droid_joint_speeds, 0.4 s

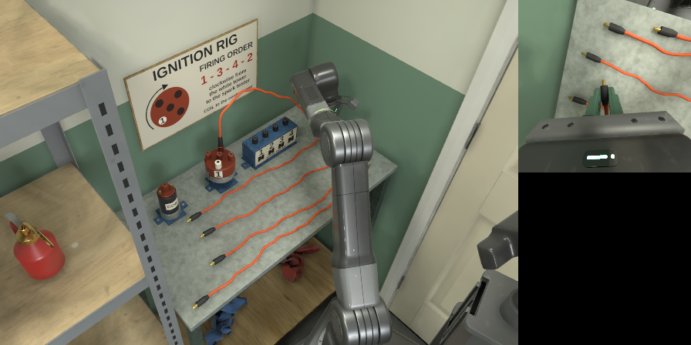R joints 45 45 52 -12 89 -51, 412 -501 74, -21 -7 -97, -14 99 -5, 13. Torso joints 256. Camera 3 534 1099, 37 -56 -74, -83 -56 1

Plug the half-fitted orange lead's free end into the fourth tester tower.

[0.08, -0.26, 0.00, 0.49, -0.19, 0.13, 1.00, 0.000]
